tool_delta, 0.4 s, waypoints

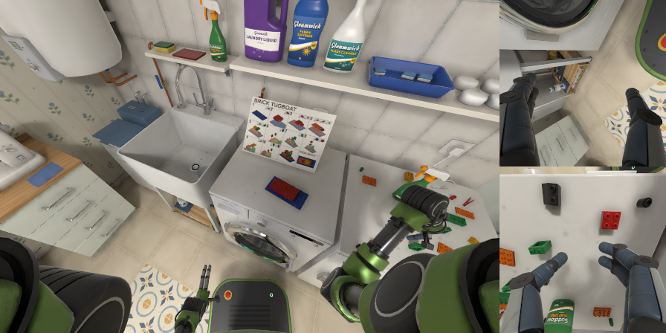R 559 661 201, 3 100 -1, -95 3 32, 46, tips 0 -32 145, 12 32 146, -12 31 146. L -220 1083 96, 0 69 72, 0 72 -69, 126, tips 0 75 145, 12 -74 147, -12 -74 147. Base. Head 0 52. Camera 1595, 0 78 62, 100 0 0

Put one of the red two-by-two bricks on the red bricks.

R540339508497502556499t500499500i500500501m500499500 L500500500 B500500500
